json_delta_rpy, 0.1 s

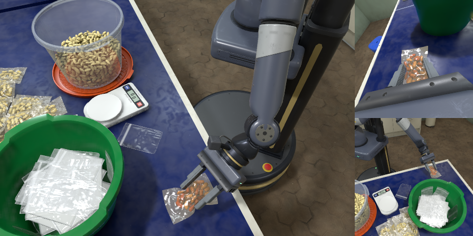R 22 666 841, 45 68 -58, 84 -55 1, 50. Camera -58 936 1510, 25 -55 -80, -92 -40 0

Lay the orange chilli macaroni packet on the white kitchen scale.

{}
